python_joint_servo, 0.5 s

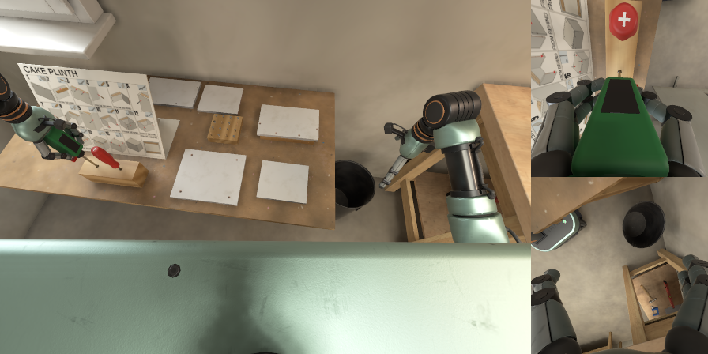R joints 7 34 108 36 -110 41, 444 -380 158, 4 -1 -100, 86 -50 4, 126, tips 0 -90 136, 12 89 137, -12 89 137. L joints 18 54 76 52 -100 -18, 465 582 188, 1 -1 -100, -99 12 -1, 35, tips 0 26 145, 12 -26 146, -12 -26 146. Torso joints 765. Base. Camera 114 2 744, 42 0 -91, 1 -100 0
right.servo_j([0.128, 0.595, 1.890, 0.623, -1.922, 0.710])
right.gripper.move(0.126)
right.move_thumb(0.000, -0.090, 0.136)
right.move_index(0.012, 0.089, 0.137)
right.move_middle(-0.012, 0.089, 0.137)
left.servo_j([0.323, 0.950, 1.327, 0.915, -1.739, -0.315])
left.gripper.move(0.035)
left.move_thumb(0.000, 0.026, 0.145)
left.move_index(0.012, -0.026, 0.146)
left.move_middle(-0.012, -0.026, 0.146)
torso.move(0.765)
base.move(0.000, 0.000, 0.000)

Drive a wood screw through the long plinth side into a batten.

right.servo_j([0.126, 0.596, 1.890, 0.624, -1.920, 0.710])
right.move_middle(-0.012, 0.088, 0.138)
left.servo_j([0.484, 0.906, 1.471, 0.902, -1.860, -0.445])
left.gripper.move(0.020)
left.move_thumb(0.000, -0.017, 0.120)
left.move_index(0.012, 0.007, 0.132)
left.move_middle(-0.012, 0.009, 0.130)
